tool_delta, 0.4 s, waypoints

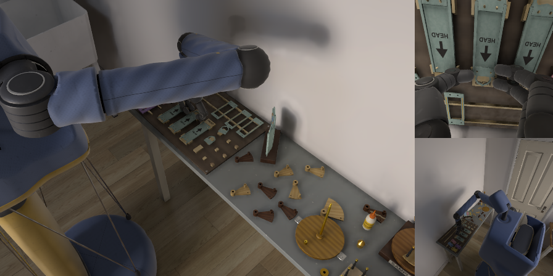R -123 1210 1200, 1 100 -1, -67 1 74, 36, tips 0 -30 159, 15 28 160, -15 28 160. Base. Camera 2033, -4 75 66, 100 5 0

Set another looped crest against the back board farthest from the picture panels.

R509475480500500500499t500501500i500500500m500500500 B500500500
